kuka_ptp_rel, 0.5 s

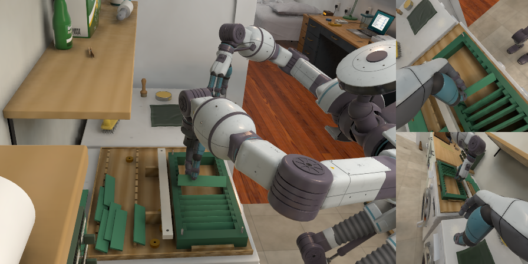R joints 97 88 -35 118 115 -78 -20, 557 -397 196, 0 0 -100, 59 81 0, 56, tips 21 19 153, 34 96 154, 9 96 155. L joints 139 28 -93 98 102 -84 -23, 701 13 89, 7 51 -86, 3 86 51, 1, tips 21 -46 153, 30 -67 154, 6 -67 154. Torso joints 275. Base. Camera 873 1059 825, -14 -87 -48, -99 12 7

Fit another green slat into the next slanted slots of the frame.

R: PTP_REL {A1 -0.02, A2 -0.03, A3 -0.02, A4 -0.05, A5 -0.02, A6 -0.01, A7 -0.04}
L: PTP_REL {A1 -0.86, A2 0.68, A3 -0.24, A4 0.11, A5 0.07, A6 -0.11, A7 0.05}
L: GRIP(0.2)
